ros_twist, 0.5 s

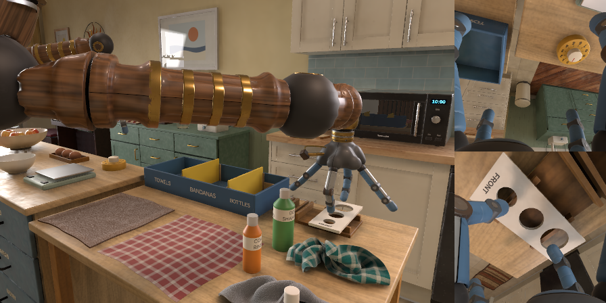R 839 -457 80, 0 0 -100, 100 2 0, 88, tips 0 -54 179, 142 0 161, 0 53 179, -145 0 158. L 680 349 269, 25 7 -97, -84 50 -18, 195, tips 0 110 179, 110 0 179, 0 -110 179, -110 0 179. Base. Camera -69 -758 437, 77 60 -23, 62 -79 0

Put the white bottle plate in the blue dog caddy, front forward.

right_twist: {linear: {x: 0.001, y: 0.001, z: -0.023}, angular: {x: 0.00, y: 0.00, z: 0.00}}
right_gripper: {position: 0.088}
right_thumb: {thumb_x: 0.000, thumb_y: 0.000, thumb_z: 0.000}
right_index: {index_x: 0.000, index_y: 0.000, index_z: 0.000}
right_middle: {middle_x: 0.000, middle_y: 0.000, middle_z: 0.000}
right_ring: {ring_x: 0.000, ring_y: 0.000, ring_z: 0.000}
left_twist: {linear: {x: 0.000, y: 0.000, z: 0.000}, angular: {x: 0.00, y: 0.00, z: 0.00}}
left_gripper: {position: 0.195}
left_thumb: {thumb_x: 0.000, thumb_y: 0.000, thumb_z: 0.000}
left_index: {index_x: 0.000, index_y: 0.000, index_z: 0.000}
left_middle: {middle_x: 0.000, middle_y: 0.000, middle_z: 0.000}
left_ring: {ring_x: 0.000, ring_y: 0.000, ring_z: 0.000}
cmd_vel: {linear: {x: 0.000, y: 0.000}, angular: {z: 0.000}}
